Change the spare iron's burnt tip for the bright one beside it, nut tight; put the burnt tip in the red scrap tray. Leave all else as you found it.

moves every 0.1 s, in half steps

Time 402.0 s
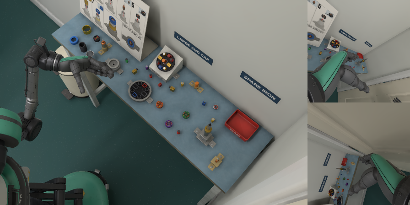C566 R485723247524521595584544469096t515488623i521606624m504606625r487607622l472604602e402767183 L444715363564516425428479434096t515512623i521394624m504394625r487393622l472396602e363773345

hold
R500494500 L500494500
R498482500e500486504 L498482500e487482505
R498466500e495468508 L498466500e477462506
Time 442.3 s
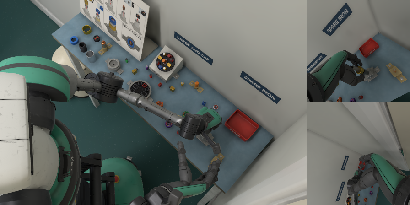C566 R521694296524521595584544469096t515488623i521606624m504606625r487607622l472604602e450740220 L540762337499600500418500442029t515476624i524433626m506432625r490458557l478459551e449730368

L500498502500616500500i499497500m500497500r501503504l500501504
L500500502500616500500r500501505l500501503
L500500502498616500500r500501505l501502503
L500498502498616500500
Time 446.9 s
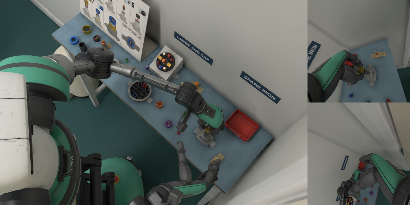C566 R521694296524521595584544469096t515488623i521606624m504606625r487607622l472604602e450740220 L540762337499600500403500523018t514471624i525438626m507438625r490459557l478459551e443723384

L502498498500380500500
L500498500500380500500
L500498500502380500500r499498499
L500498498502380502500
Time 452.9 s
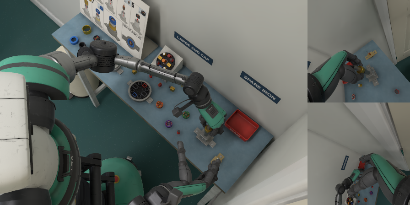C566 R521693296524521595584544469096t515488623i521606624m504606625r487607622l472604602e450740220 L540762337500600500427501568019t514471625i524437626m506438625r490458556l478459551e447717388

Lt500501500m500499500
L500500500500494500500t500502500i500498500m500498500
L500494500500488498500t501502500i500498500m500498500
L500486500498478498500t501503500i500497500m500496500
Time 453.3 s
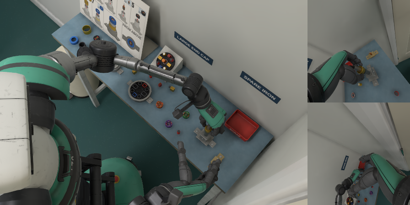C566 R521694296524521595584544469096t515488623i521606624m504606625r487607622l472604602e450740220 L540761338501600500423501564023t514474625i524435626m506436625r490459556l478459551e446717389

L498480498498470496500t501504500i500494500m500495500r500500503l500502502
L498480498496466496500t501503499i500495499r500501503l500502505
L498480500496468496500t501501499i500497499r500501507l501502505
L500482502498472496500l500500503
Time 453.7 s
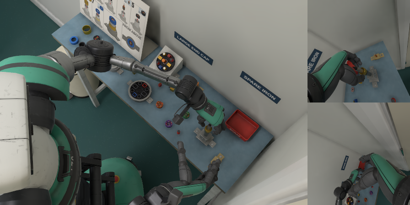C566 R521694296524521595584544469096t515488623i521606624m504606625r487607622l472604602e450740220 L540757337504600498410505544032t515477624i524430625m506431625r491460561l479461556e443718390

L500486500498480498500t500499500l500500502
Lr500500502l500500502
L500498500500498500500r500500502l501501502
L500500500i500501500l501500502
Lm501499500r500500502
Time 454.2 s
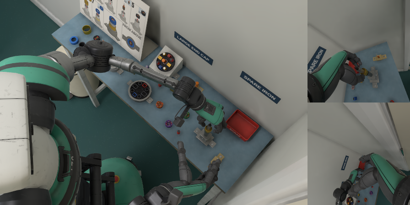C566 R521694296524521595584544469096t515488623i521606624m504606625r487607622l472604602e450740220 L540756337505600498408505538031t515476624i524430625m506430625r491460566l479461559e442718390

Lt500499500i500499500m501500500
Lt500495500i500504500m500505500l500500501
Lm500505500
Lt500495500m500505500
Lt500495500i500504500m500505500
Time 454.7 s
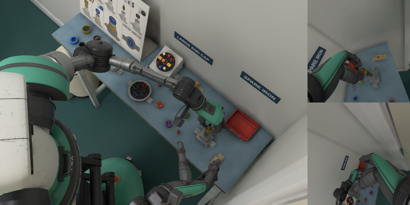C566 R521694296524521595584544469096t515488623i521606624m504606625r487607622l472604602e450740220 L540756337505600498408505538021t515471624i524434625m506436625r491460566l479461560e442718390

Li500504500m500505500
Lt500496500i500504500m500505500
Lt500496500i500504500m500505500
Lt500495500i500504500m500505500
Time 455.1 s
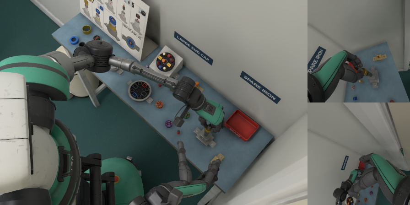C566 R521694296524521595584544469096t515488623i521606624m504606625r487607622l472604602e450740220 L540756337505600498408505538011t515467625i524439625m506442625r491460566l479461560e442718390

Lt499500500i500504500m500505500
Lt500501499i500504500m500505500
Li500504500m500501500
Li500505500
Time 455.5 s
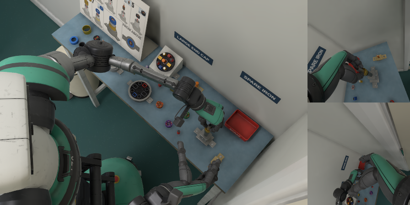C566 R521694296524521595584544469096t515488623i521606624m504606625r487607622l472604602e450740220 L540756337505600498408505538008t515468624i524444625m506446626r491460566l479461560e442718390

Li500505500
Li499505500m500499500
Lt500495499i499501499m500503499r500500499
Lt501490498i498502498m500505498r500500497l500500498
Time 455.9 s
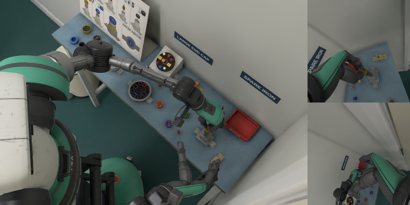C566 R521694296524521595584544469096t515488623i521606624m504606625r487607622l472604602e450740220 L540756337505600498408505538007t515468624i524446626m506446625r491460566l479461560e442718390

Lt501492498l501500497
Lt501493498r500500497
L498496500t501492497i499505498r500500497l501499497
L498490500t501490497m499504498
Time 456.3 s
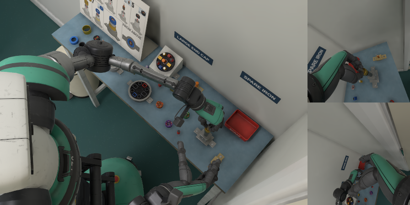C566 R521694296524521595584544469096t515488623i521606624m504606625r487607622l472604602e450740220 L540756337505600498408505538005t515466624i523445625m507446625r491460562l479460556e442718390

L500488500r500500497l500500498
L500490500r499500497l500500498
Lt501492498i499506498l500500498
Li499507498r500499497l500499498
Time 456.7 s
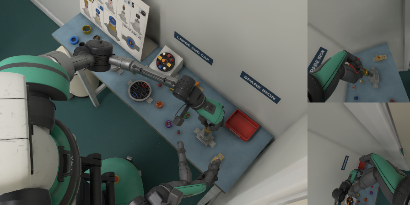C566 R521694296524521595584544469096t515488623i521606624m504606625r487607622l472604602e450740220 L540754337505600498408505538004t515465624i524445625m506448624r490460559l479460553e443718390

hold
hold
L500498498m500502499r499499499l500499499
L500496498
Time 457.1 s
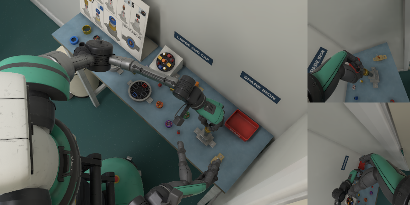C566 R521694296524521595584544469096t515488623i521606624m504606625r487607622l472604602e450740220 L540754337505600498408505538004t515466624i524446625m506448624r490459557l479459552e443718390

L500492500
Lt501491497r500498499l500499499
hold
hold
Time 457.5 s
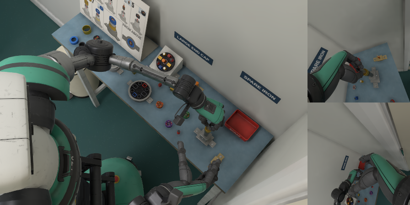C566 R521694296524521595584544469096t515488623i521606624m504606625r487607622l472604602e450740220 L540753337505600498408505538004t514465624i524445626m506448624r490458556l478458551e443718390

L500494498
L500490498
Lt502491497i498507497
Lt502489497i498508497m500503499
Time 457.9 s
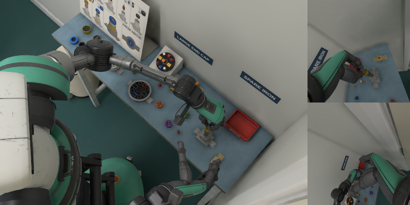C566 R521694296524521595584544469096t515488623i521606624m504606625r487607622l472604602e450740220 L540753337505600498408505538004t514466624i524446625m506448625r490457556l478458551e443718390

Lt502488496m500504498
Lt503487496
L498494500i497508496
hold
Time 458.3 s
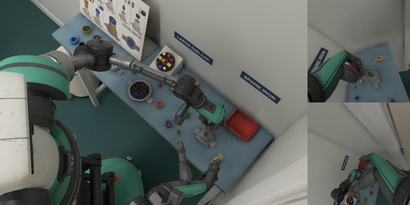C566 R521694296524521595584544469096t515488623i521606624m504606625r487607622l472604602e450740220 L540753337505600498408505538004t515465624i524445625m506448625r490457556l478458551e443718390

L500492500
L500492498
hold
hold
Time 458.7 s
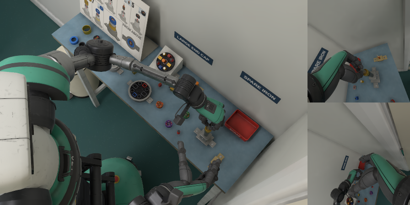C566 R521694296524521595584544469096t515488623i521606624m504606625r487607622l472604602e450740220 L540752337505600498408505538004t515465624i523445625m506448625r490457556l478458551e443717390

L498498500
L498500500
L498500500
hold
hold
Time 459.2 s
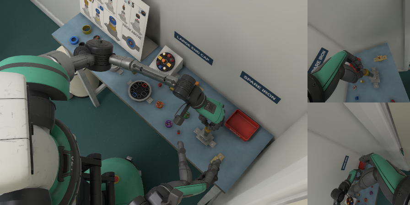C566 R521694296524521595584544469096t515488623i521606624m504606625r487607622l472604602e450740220 L540753337505600498408506538004t515465624i523445625m506448625r490457556l478458551e443718390

Lt501493498i499505498m500502499
Lt499500500i500501500m500500501
Lt500501500i500499500m500499500
Lt500502500i500498500m500498500
Lt500502500i500498500m500497500
Lt500502500i500497500m500497500
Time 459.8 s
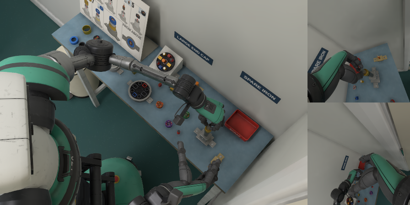C566 R521694296524521595584544469096t515488623i521606624m504606625r487607622l472604602e450740220 L540753337505600498408505538009t514468624i524443625m506445625r490457556l478458551e443717390

Lt501508500i500490500m500487500r500500503l501502502
Lt501512500i500487500m500484500r500501504l500501503
L500500500t501509500i500489500r500503505l501502505
Lt500504500i500494500r500502505l500501503
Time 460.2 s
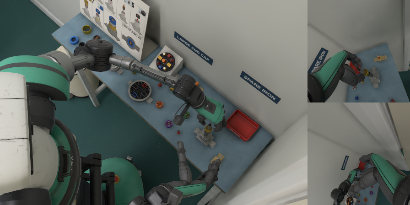C566 R521694296524521595584544469096t515488623i521606624m504606625r487607622l472604602e450740220 L540753337505600498408505538033t515478624i524431625m506430625r490459560l478459554e443717390

Lr500500504
Lr500499503l500500502
L500506500r500500502
L500518500502500502500r500500502
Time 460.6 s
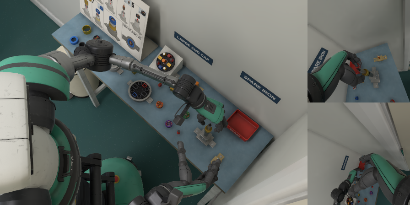C566 R521694296524521595584544469096t515488623i521606624m504606625r487607622l472604602e450740220 L540753337505600498408505538035t515479624i524429625m506428625r490459564l478460557e443718390

L500532498504500504500l500500502
L500538498503500506500r500500501
L500534500501500506500
L500526500502500504500l501501501
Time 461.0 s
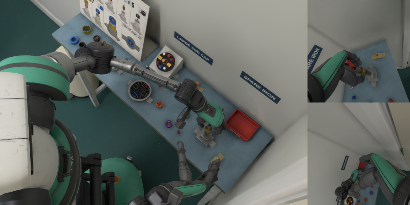C566 R521694296524521595584544469096t515488623i521606624m504606625r487607622l472604602e450740220 L540760337501600500408501538035t515479624i524429625m506428625r490459566l478460559e444719388

L500516500
hold
hold
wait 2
L500498500500502500500t500499500i500501500m500501500
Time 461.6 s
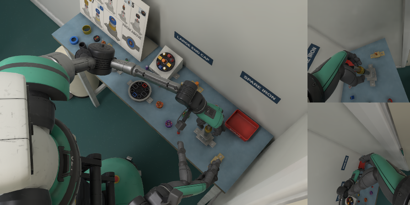C566 R521694296524521595584544469096t515488623i521606624m504606625r487607622l472604602e450740220 L540762337500600500408500538035t515479624i524429625m506428625r490459566l479461560e444720388

L500498500500506500500t500496500i500502500m500502500
L500500500500508500500t500499500i500501500m500501500
L500500500500516500500
L500500500500544502500m500499500
